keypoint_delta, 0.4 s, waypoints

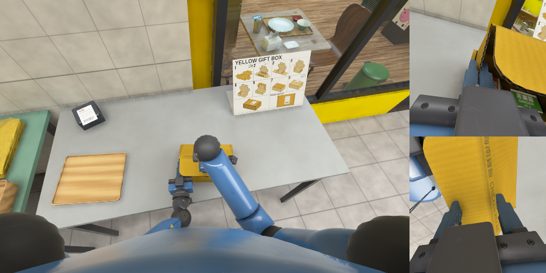R 6 709 306, 0 97 23, 1 -23 97, 60. L -101 794 329, -7 13 99, 99 -9 8, 6. Base. Camera 1683, 0 86 51, 100 0 0

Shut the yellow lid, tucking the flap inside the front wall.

R499505504499499494498502495 L477469465529542490500540493 B500500500
